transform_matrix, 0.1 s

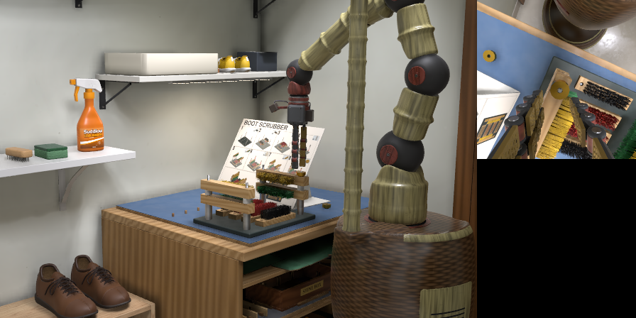R 363 142 198, 0 1 -100, -76 65 1, 37. Base. Camera -1406 1107 541, 91 -39 -17, -40 -92 1
matrix: -0.655 -0.756 -0.002 0.363 -0.756 0.654 0.011 0.142 -0.007 0.008 -1.000 0.198; gripper: 0.037
base: 0.000 0.000 0.000

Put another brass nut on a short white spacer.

matrix: -0.641 -0.767 -0.013 0.416 -0.767 0.641 0.032 0.163 -0.016 0.031 -0.999 0.205; gripper: 0.047
